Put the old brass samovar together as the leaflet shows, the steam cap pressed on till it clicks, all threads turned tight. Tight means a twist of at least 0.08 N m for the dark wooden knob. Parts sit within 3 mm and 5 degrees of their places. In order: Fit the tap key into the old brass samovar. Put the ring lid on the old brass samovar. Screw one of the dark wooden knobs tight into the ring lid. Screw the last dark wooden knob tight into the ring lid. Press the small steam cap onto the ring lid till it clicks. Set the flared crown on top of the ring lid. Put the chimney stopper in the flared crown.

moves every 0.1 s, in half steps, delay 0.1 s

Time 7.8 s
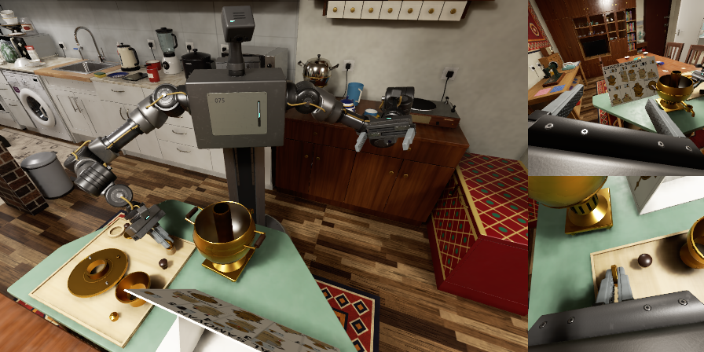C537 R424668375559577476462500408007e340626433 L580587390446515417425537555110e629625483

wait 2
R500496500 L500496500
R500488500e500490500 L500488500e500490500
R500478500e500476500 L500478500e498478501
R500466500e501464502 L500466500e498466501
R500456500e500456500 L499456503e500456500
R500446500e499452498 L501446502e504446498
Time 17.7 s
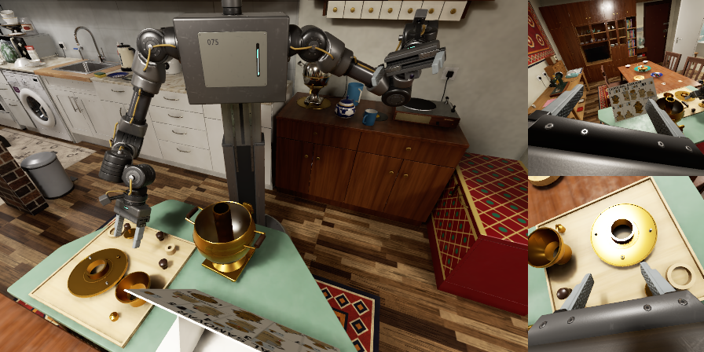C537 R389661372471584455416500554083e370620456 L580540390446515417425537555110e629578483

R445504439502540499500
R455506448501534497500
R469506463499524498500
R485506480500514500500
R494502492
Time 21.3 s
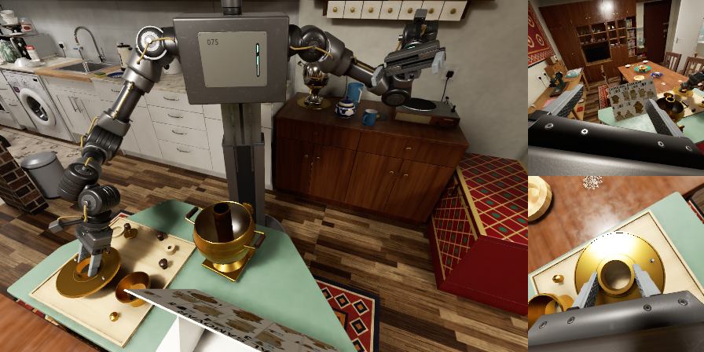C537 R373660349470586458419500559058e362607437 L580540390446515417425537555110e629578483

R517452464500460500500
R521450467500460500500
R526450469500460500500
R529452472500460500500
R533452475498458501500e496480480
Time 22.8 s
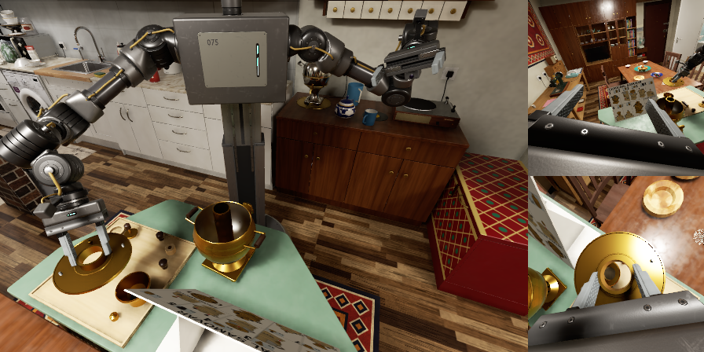C537 R401627334524586454411500455058e354580417 L580540390446515417425537555110e629578483

R554466509500460500500e498448475
R553468512500460500500e502454475
R554470514500458500500e507460475
R555472515500458500500e512462473
R555472515500460500500e517472475
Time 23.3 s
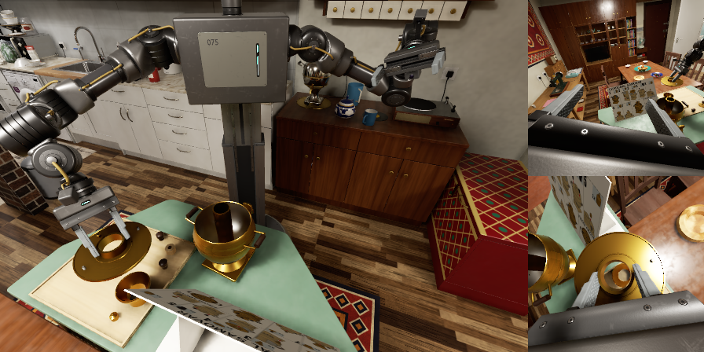C537 R415619337538586466433500426058e354567410 L580540390446515417425537555110e629578483

R556474517499460498500e516466476
R556476519499460498500e517464475
R555476522500460500500e521462473
R554478524500460500500e524456470
R554480524500460500500e527456471
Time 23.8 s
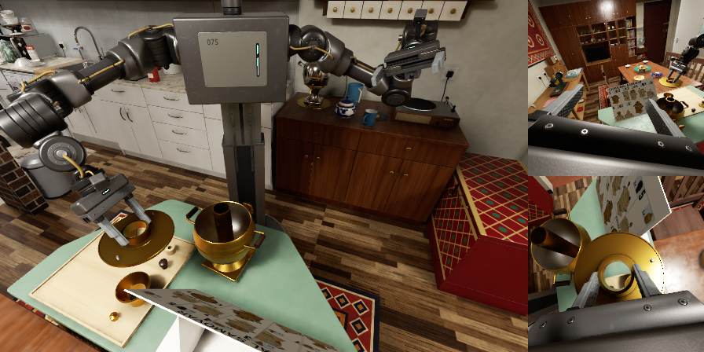C537 R429613342548586481464500407058e359559404 L580540390446515417425537555110e629578483

R554480524500460500500e533464470
R555482526500458500500e534464474
R553484527500458500500e538464472
R551484528500460500500e542468471
R552486530500460500500e544464472
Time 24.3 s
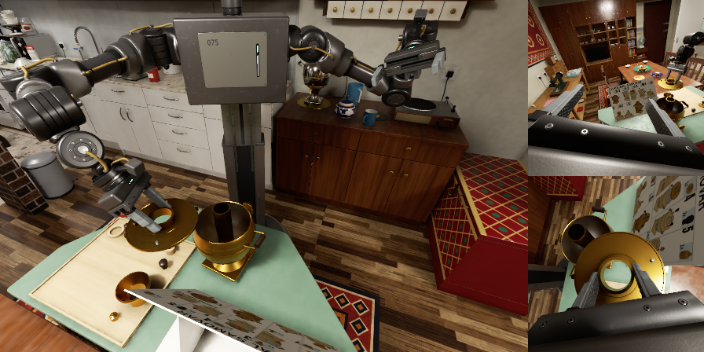C537 R443609349552586500500500400058e367549396 L580540390446515417425537555110e629578483

R552488530500460500500e548466475
R552488530500460500500e553472472
R552490530500460500500e556470473
R550494530500458500500e559464476
R551496532500458500500e566466480
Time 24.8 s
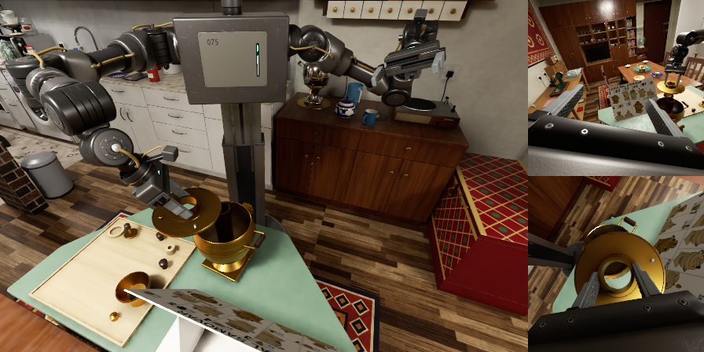C537 R457606357548586518536500407058e380541390 L580540390446515417425537555110e629578483

R551496532500460500500e566462482
R549500533500460500500
R545506533500460500500
R542512532500462500500e572484490
R535516526500464500500e568480492
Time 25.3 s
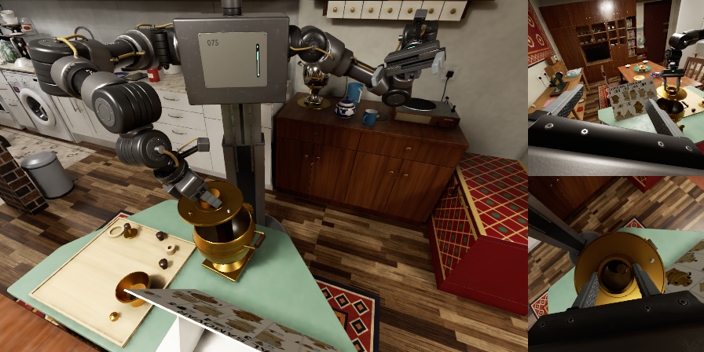C537 R469607365538586535567500426058e398533385 L580540390446515417425537555110e629578483

R522518516500474500500e550486494
R510516509500484500500
R502508504500492500500
hold
hold
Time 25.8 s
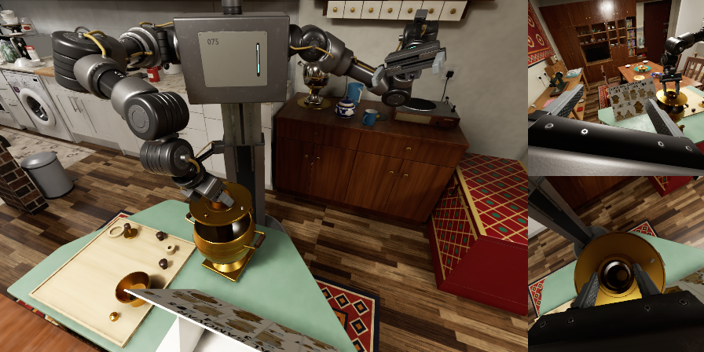C537 R474611368531586541579500439058e409531384 L580541390446515417425537555110e629578483

hold
hold
R498506501
R496518500499498498500
R496534500
R498544501
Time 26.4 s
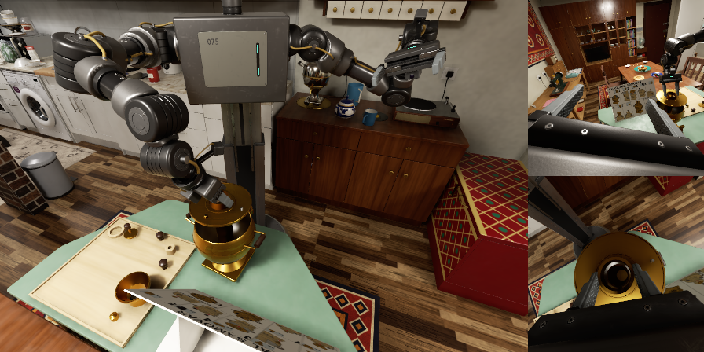C537 R473613368531586541579500439058e409532384 L580540390446515417425537555110e629578483

R501550502
R500550500e510522498
R500546500e510516498
R500536500e507518501
R498524501
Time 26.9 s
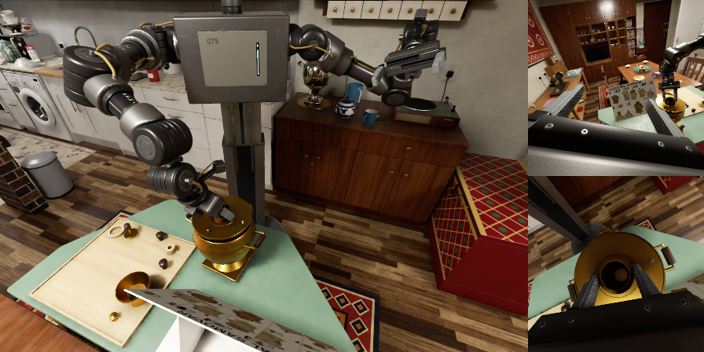C537 R473625368532586541579500439058e411538384 L580540390446515417425537555110e629578483

R498512501
R498506501
R500504500500500500500
hold
hold
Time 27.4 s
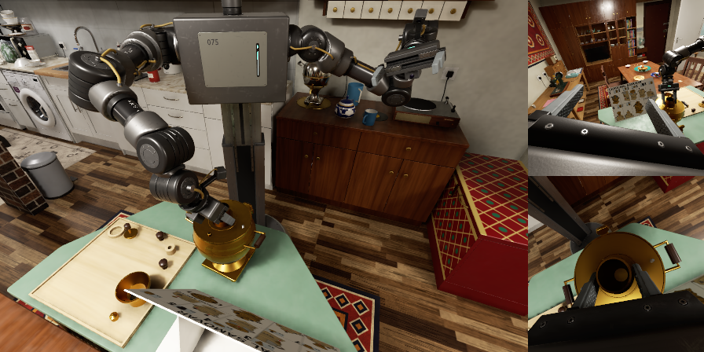C537 R473628368531586541579500439058e413540384 L580540390446515417425537555110e629578483

hold
R500504500500500500518
hold
hold
hold
hold
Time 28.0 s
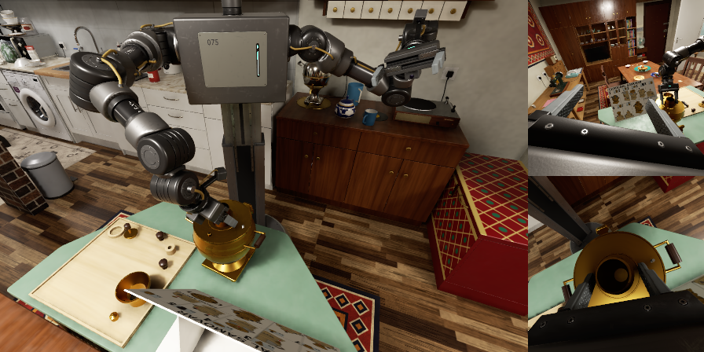C537 R473629368531586541579500439076e413541384 L580540390446515417425537555110e629578483

hold
R498494501
R497486497
R492470491
R485450485498502501500
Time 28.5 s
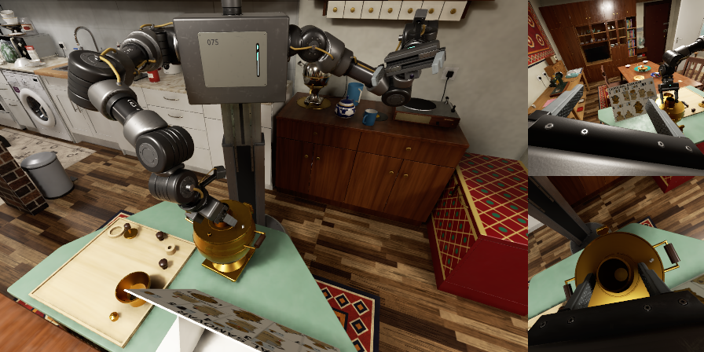C537 R473627368531586541579500439076e412540384 L580540390446515417425537555110e629578483

R462442482493504505500
R427450482489504509500
R398474490486506513500
R387508506484508514500
R391538521486508513491
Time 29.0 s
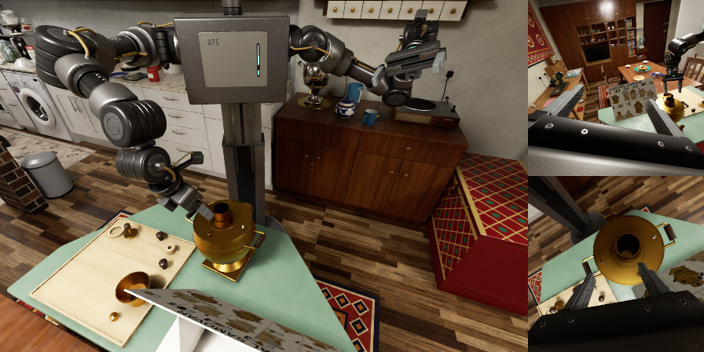C537 R457617364527591532577500436076e401529385 L580540390446515417425537555110e629578483

R397554530486506513500
R407564536484506514482
R414570542485508515500
R420576546485508515489
R424580546487508515500
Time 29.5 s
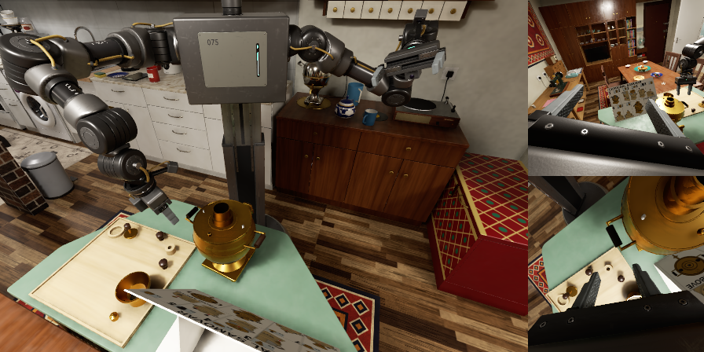C537 R432632372517597518572500431051e378533391 L580540390446515417425537555110e629578483

R427586547487508515497
R431588547485508515500
R441586545487506515500
R450584541487506515500
R463572531490506511500
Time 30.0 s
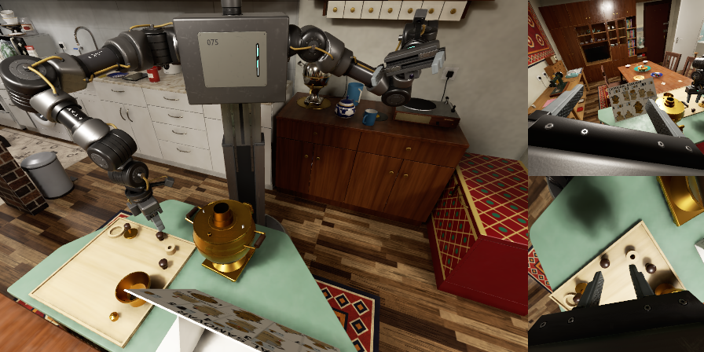C537 R414654384505600505568500426046e366545396 L580540390446515417425537555110e629578483

R478552519492504508500
R490530507495502504500
R496512502
hold
hold
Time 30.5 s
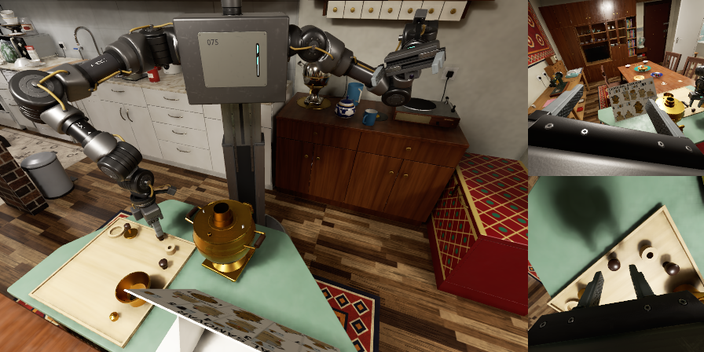C537 R410664387500600500566499425046e365553398 L580540390446515417425537555110e629578483

R499510503
R500524504501500502495
R501538506
R502544504500500500492
R500538504
R498524501
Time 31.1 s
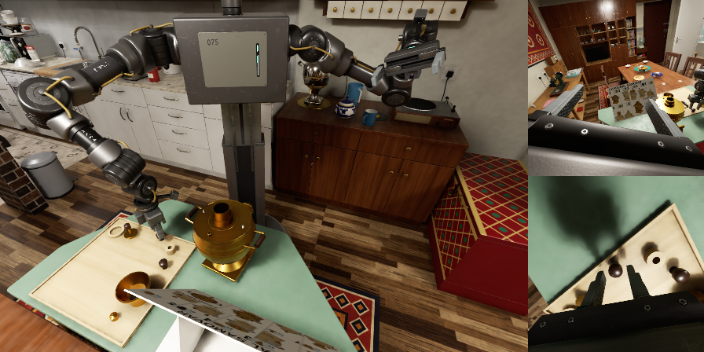C537 R410671388500600500566500425038e367558398 L580540390446515417425537555110e629578483

R500510500
hold
hold
R500500500500500500462
hold
hold
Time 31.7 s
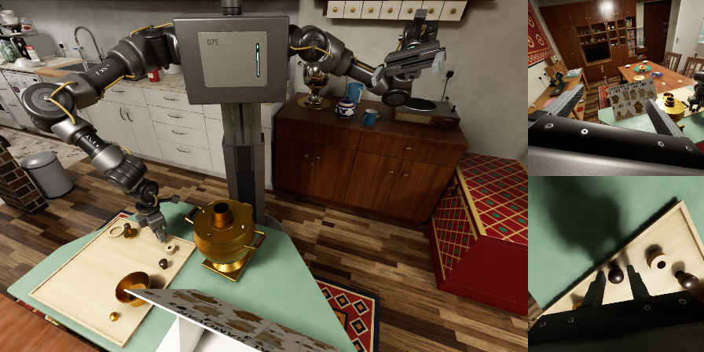C537 R410674388500600500566500425038e368560398 L580540390446515417425537555110e629578483

hold
hold
hold
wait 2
R500486500
R500468500500502500500
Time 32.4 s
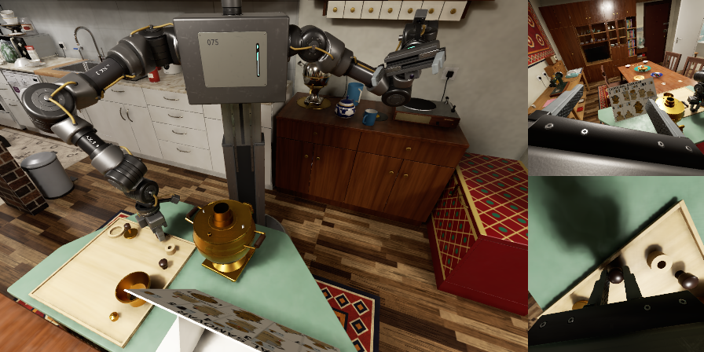C537 R410674388500600500566500425024e368560398 L580540390446515417425537555110e629578483

R507434497500506500500e496448491
R517408495500510500500e501430487
R533392490501512502500e506426484
R545392489501512502500e522434481
R558398483501512502500e535434476
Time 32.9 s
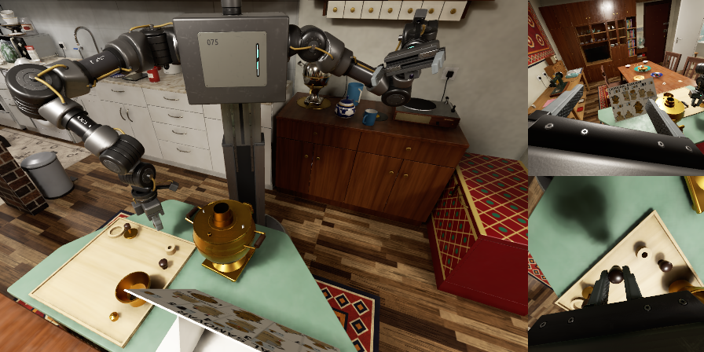C537 R413656387500600500561500421024e367548396 L580540390446515417425537555110e629578483

R567404479502512499500e550434474 Le500502500
R575414478502514499500
R582418477500514500500
R587426475500512500500
R593432473500512500500
